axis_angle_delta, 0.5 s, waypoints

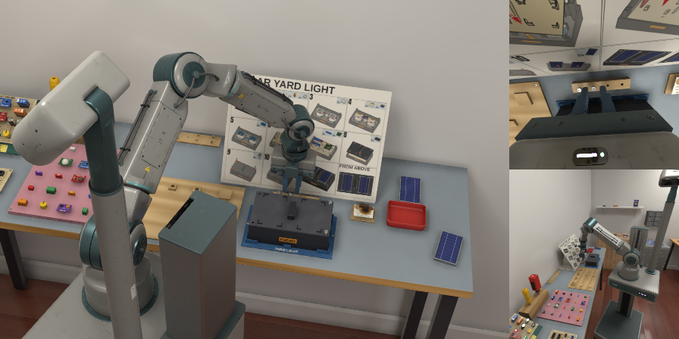R -97 -538 42, 0 0 -100, -95 -31 0, 21. Base. Camera -643 791 1453, 32 -65 -69, -88 -47 3

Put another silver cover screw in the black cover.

position: 0.1 0.0 -1.6; rotation: -0.06 -0.04 1.00 0.5
base: 0.0 0.0 0.0
